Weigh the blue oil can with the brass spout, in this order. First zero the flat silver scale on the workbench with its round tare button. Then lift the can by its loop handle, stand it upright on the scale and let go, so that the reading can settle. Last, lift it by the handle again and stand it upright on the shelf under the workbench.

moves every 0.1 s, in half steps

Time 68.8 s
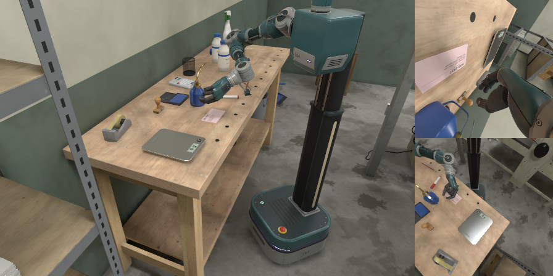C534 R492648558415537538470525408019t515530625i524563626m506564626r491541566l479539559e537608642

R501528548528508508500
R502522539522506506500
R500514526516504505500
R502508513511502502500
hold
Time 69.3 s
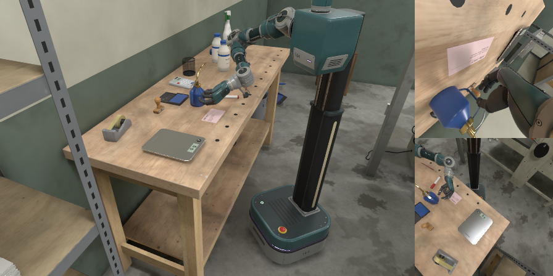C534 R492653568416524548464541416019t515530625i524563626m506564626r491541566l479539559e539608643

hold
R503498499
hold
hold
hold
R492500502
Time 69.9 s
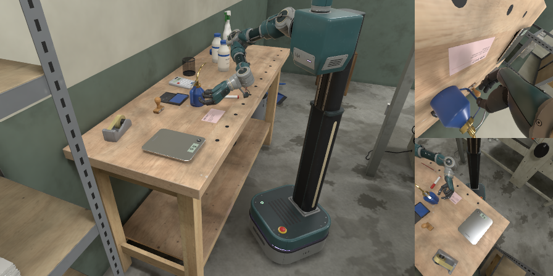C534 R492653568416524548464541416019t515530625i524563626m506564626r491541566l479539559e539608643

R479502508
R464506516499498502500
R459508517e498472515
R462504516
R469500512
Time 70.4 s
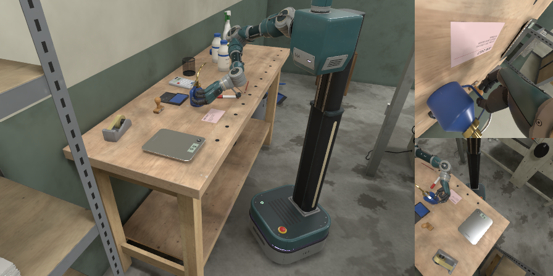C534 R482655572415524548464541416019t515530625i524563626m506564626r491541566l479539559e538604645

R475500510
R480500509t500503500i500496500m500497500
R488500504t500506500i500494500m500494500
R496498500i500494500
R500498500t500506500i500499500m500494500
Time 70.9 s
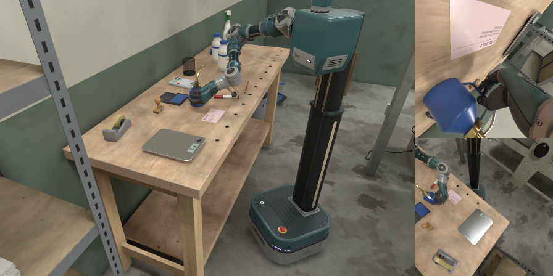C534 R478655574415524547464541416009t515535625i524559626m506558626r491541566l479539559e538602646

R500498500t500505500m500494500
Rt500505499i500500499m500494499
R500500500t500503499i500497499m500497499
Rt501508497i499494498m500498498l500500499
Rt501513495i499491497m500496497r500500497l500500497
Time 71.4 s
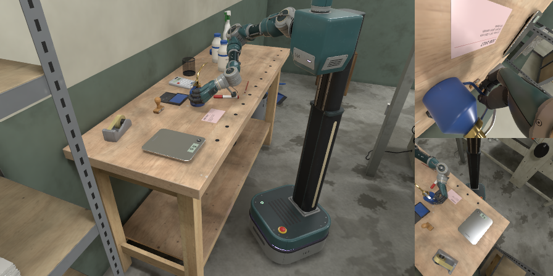C534 R478655574415524548464541416002t515538624i524559625m506552625r491541566l479539559e538602646

R501498498t501516494m500495497
Ri498491497r499500497l500500497
Rt501517494i498490497m499495498r499500497l500500498
Rt501519492i498489496m499494497l501501498
Rr500500497l501501498
R503488499t501519492l500501498
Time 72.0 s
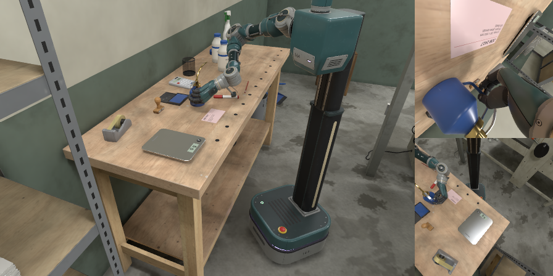C534 R477655574415524547464540416000t516540624i524558625m506551624r490540560l479540554e538602646

R503476499r500501497l500500498
R501454498
R502438497i497487495r500501498l500501498
R500428488500496500500
R497432475503492499500t495519492i497484494m500500501r500501499
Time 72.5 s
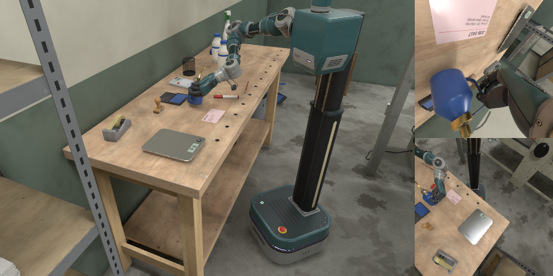C534 R477644574415524546465540415000t521540624i524561626m506546621r490541557l478541551e538597648

R488444448502482501500
R482458423502474501500
R476470405500468500500t493518492r500501499
R474478397500464500500
R475484393500462500500e461504460
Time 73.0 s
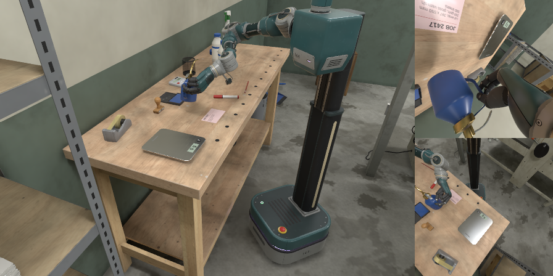C534 R471634554407524526485540410000t520541624i525561626m506547623r490543556l478541551e531599642

R478486392502460501500t492518492m500500499
R483490391502460501500
R490496390502460501500
R496502389501460498500
R500506390501460498500t491518492
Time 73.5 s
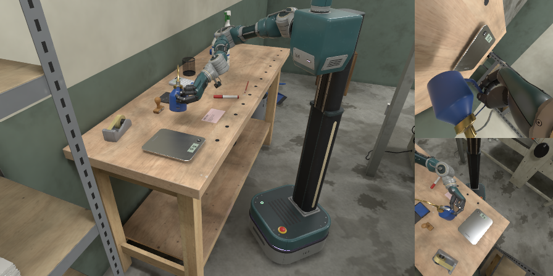C534 R466633528403523497513540409000t519541624i525560626m506548622r490543556l478541551e521600629

R504512392500462500500
R508516392502462501500
R510518393502462501500
R509516395500462500500e463478430
R509516409500468500500t491517492m500500501e466470434
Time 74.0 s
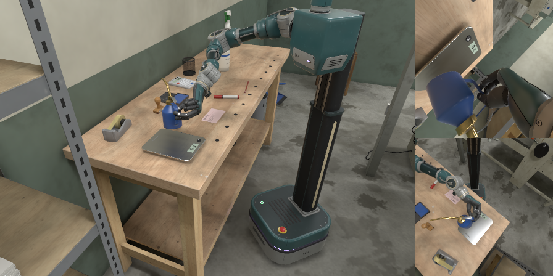C534 R467637496411524462545540420000t518541624i525560626m506549623r490543556l478541551e513600612

R507512424502474501500
R507508448502480501500
R506504468502486501500
R504502486t491517492m500498499
hold
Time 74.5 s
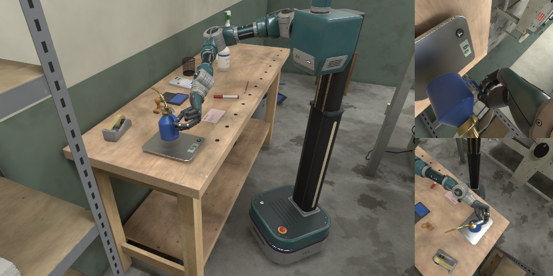C534 R468640483418524448557540428000t518541624i525560626m506550624r490543556l478541551e508594602

hold
hold
R504510498
R502522497
R500534496
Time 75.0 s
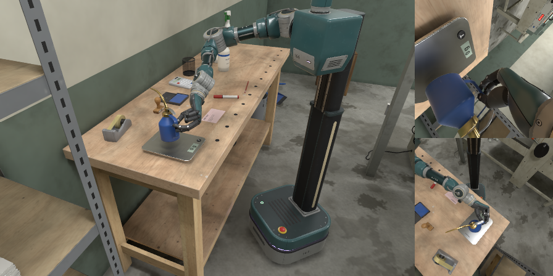C534 R468642483418524448557540428000t517541624i525560626m506549624r490543556l478541551e508596601

R498538496
R499534497
R501524498
R503516499
R503514499
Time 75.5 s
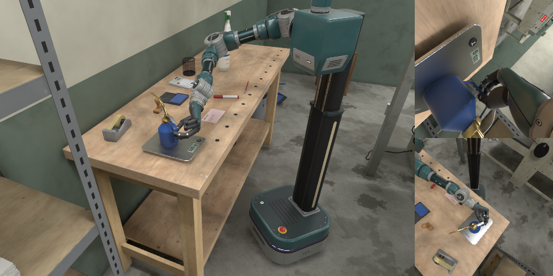C534 R467650482418524448557540428000t516541624i524559626m506551624r490543556l478541551e509601600

R503508499
hold
hold
hold
R504500500t495513495i498491497
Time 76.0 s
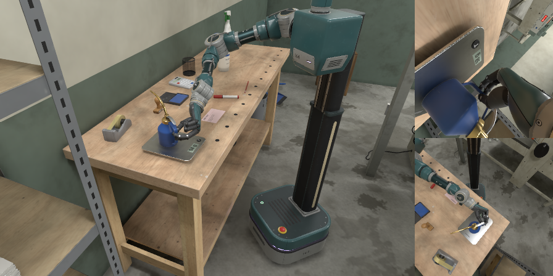C534 R467651482418524448557540428000t515540624i524557625m506551624r490543556l478541551e510602599

Rt498504498i499497499m500499499
R507500500t500499500i500501500m500501500
R507500500t500499500i500502500
Rt500499500i500502500m500502500
R504500500t500499499i500503500m500503500
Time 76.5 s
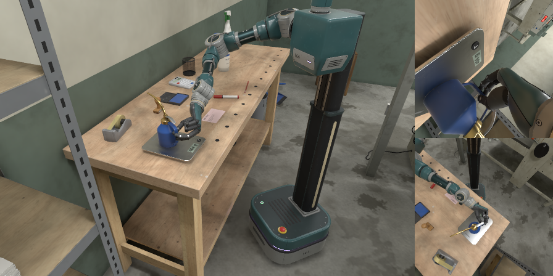C534 R467651483418524448557541428004t515537624i524559625m506552624r490543556l478541551e510602600

R506500501t500496499i500505500m500508500r500499501l500499501
R508498503t500493500i500505500m500510501r500497503l501498503
R512498507i500502500r500498506l501498505
R517498511t500497501r500499504
R523500516r500500503
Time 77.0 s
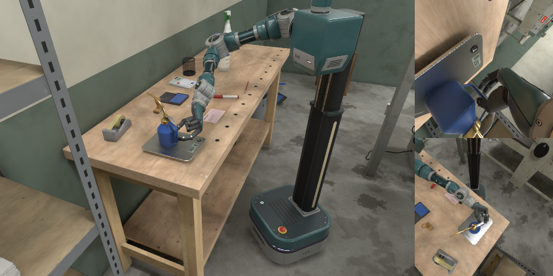C534 R469651484418524448557541429018t515530624i524564625m506563625r490540560l479539555e511603602

R528498520r500500502l500500502
R537496528500498500500r500500502
R542492531500496500500r500500502l500500502
R538492530500494500500r500500502l500500502
R529494522r500500502
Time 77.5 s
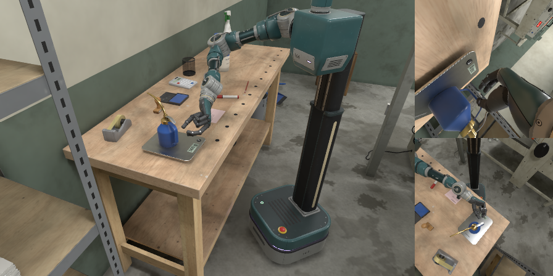C534 R478650491419524446559541430019t515530625i524564625m506563625r490540564l479539558e514604610

R517496511r500500502
hold
hold
hold
hold
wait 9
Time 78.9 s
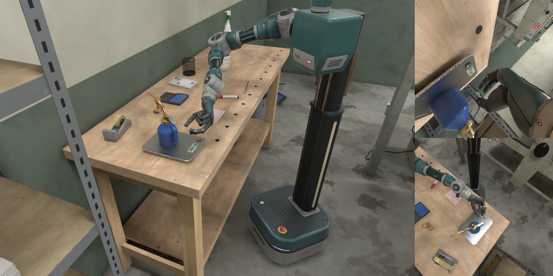C534 R480649492419524446559541430019t515530625i524564625m506563625r490540566l478539559e514604612

R493500493
R482502484500498500500
R467504473
R462504467500498500500
R465504469
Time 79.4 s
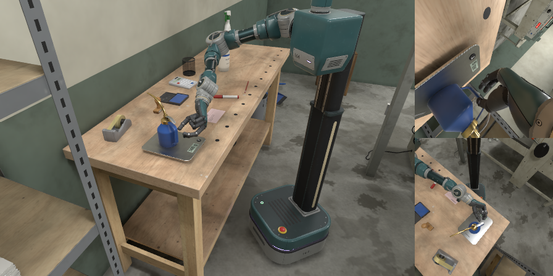C534 R472650487420524445560541431019t515530625i524564625m506563625r490540566l478539559e511601606

R474500474
R482500480
R484498483t500504500i500497500m500497500
R492500490t500506500i500495500m500495500
R496498495t500506500i500495500m500495500
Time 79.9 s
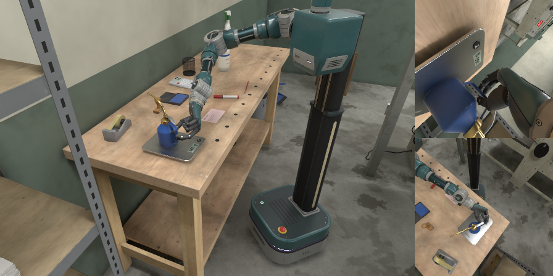C534 R468651483420524445560541431011t515534625i524560625m506560625r490540566l478539559e509598600

R502500497t500506500i500495500m500495500
Rt500506500i499500500m500495500
R501500498t500506500i499501500m500495500
R499500497t500501499m500495500
R500500496t501508497i499494498m500498498r500500499
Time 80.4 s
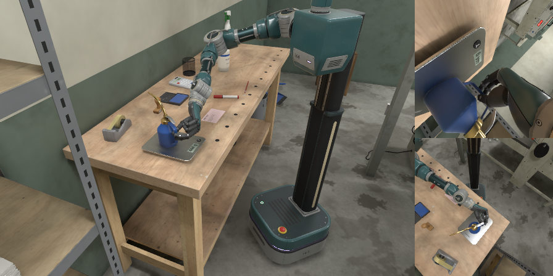C534 R467651483420524445560540431003t515539625i523561626m506553626r490540566l478539559e508598600

Rt501514495i499490497m500496497r500500497l501501498
Rt501517494i499490497m499496497
Rt501517494i499490497m499495498r500500497l501500497
Rt501518493i498489496m499494497r500500497l500500498
Rt501520491i498487495l500500498
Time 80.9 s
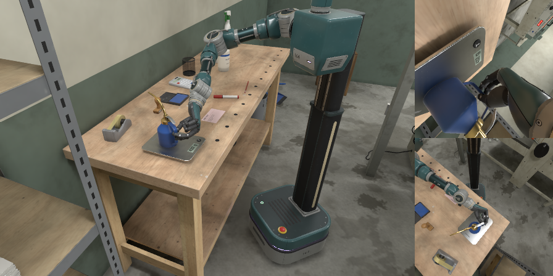C534 R467651483420524445560540431000t516541624i524559626m506551624r491540561l479540556e508598599

R503498499t501521491r500500497l500500498
R503490499l500501498
R503476499r500500497l500501498
R505454496
R513438494499496502500t499520491r499501498l500501498
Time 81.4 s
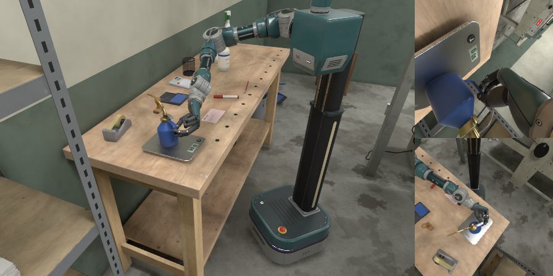C534 R467645482420524445560540431000t519541624i525561626m505549623r491540558l479541553e508595600

R537444485499490502500t497520492i497485495m500498499
R559460477502482501500t494520491m500501500
R584482467502476501500i496483494m500501501r500502499
R597496461502472501500
R606506458502468501500
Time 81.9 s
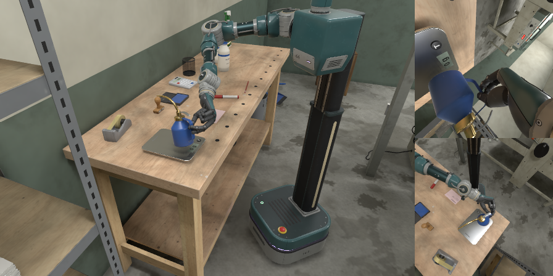C534 R485639475432524431572540443000t519542624i523562626m505549623r490542556l478542551e505586598

R606506458501468503500t494518492i498483494
R606510458502470501500
R606514458502472501500t493518492i498482493
R605518457502474501500t492518492i497484494
R603530455502480501500
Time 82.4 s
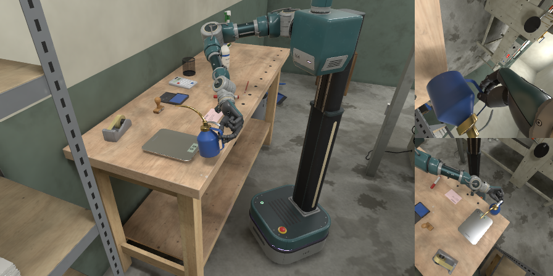C534 R512643463451524416584540463000t518542624i523561626m505550623r490542556l478542551e504586587

R600542456500488500500i497483493
R597550457499494502500
R592560458501500503500t491518492
R585570458502506501500e557626465
R577580459502514501500e580640470
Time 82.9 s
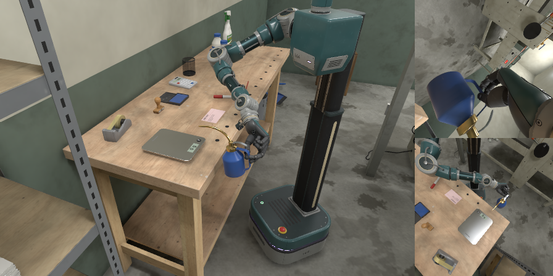C534 R535658452452524416584540464000t517542624i524561626m505550624r490542556l478542551e512611577

R573588463500520500500e600640472
R567592464499524502500
R562598465501528503500
R557598465501530503500t491519491i498484494m501500500
R553596467501530503500
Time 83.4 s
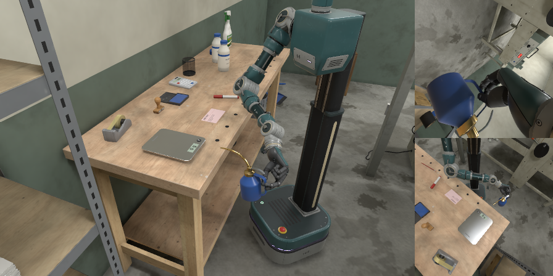C534 R548679444436524427575540447000t517541624i524561626m506550624r490542556l478542551e543643569

R547584473501528503500e639562466
R540570478502522501500e605536464
R529548483500514500500e564514469
R518530490499508502500e535504477
R509512496i497486495e516500489
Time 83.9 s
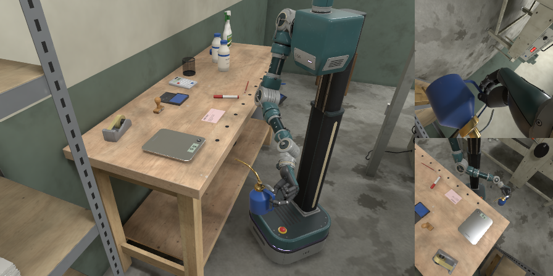C534 R556696439424524440564540435000t517542624i524560626m506551624r490542556l478542551e567652561

R504504500502502501500i497484494e503500495
R502498501e498500496
Re497500498
hold
hold
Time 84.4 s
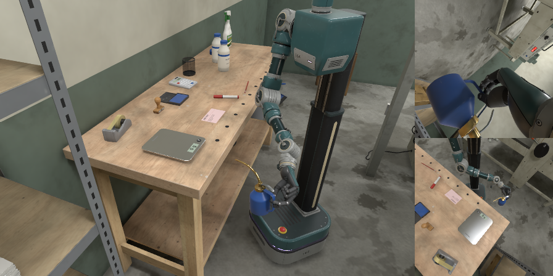C534 R556696439424524440564540435000t517542624i524560626m506551624r490542556l478542551e568652561

hold
hold
R501498503
hold
hold
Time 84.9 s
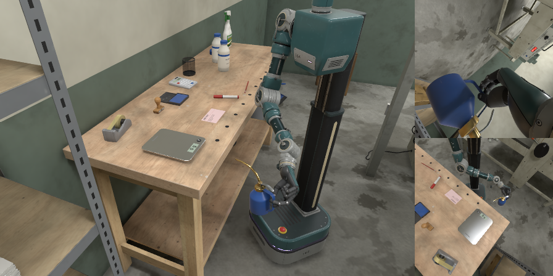C534 R556696439424524440564541435000t517542624i524560626m506551624r490542556l478542551e567652561

hold
hold
R502504501
R502510501e498510499
R502520501e498522499
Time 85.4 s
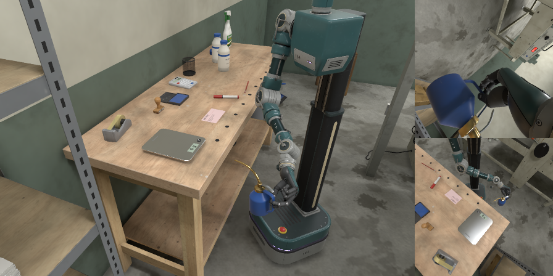C534 R556698439424524440564540435000t517542624i524560626m506551624r490542556l478542551e568653561

R502528501e496532500
R502536501e498538499
R502544501e499542497
R503552499e504544498
R502552501e504544498
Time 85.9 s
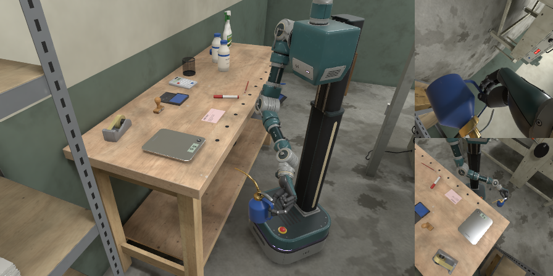C534 R556709439424524440564541435000t517542624i524560626m506551624r490542556l478542551e568662561

R502546501e501544498
R502540501m499500500e497544501
R502544501e498544499
R502542501e498544499
R502542501t492518492m500498500e498544499
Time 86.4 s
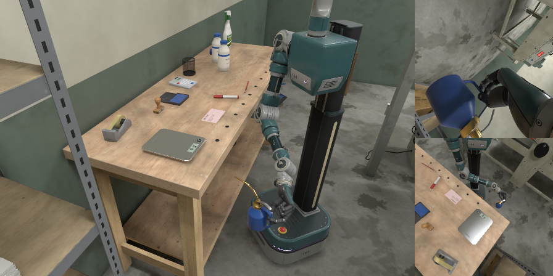C534 R556721439424524440564540435000t516542624i524560626m506552624r490542556l478542551e569674561

R503542499e498544499
R502544501e497544498
R502544501e498544499
R502540501e497544501
R502544501e498544499
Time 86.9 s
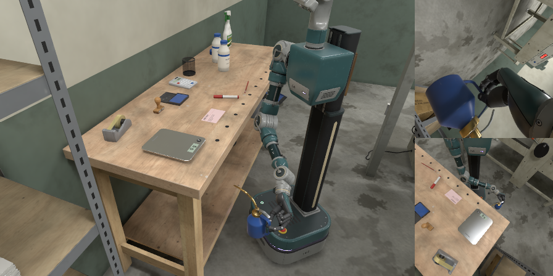C534 R556732439424524440564540435000t516542624i524560626m506551625r490542556l478542551e569685561

R502542501e498544499
R502544501e498544499
R502540501e498544499
R500544500e498544499
R500544500e498544499
